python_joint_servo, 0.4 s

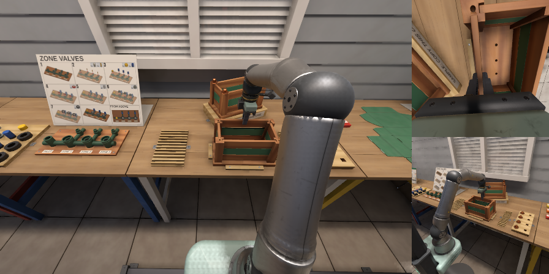R joints 12 28 13 85 -7 68 -88, 595 -31 978, 0 0 -100, -100 1 0, 10. Torso joints 432. Base. Camera 14 151 1446, 71 1 -71, 1 -100 0
arm.servo_j([0.217, 0.487, 0.230, 1.479, -0.117, 1.190, -1.535])
arm.gripper.move(0.010)
torso.move(0.432)
base.move(0.000, 0.000, 0.000)

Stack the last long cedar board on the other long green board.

arm.servo_j([0.217, 0.498, 0.228, 1.500, -0.120, 1.159, -1.532])
arm.gripper.move(0.030)
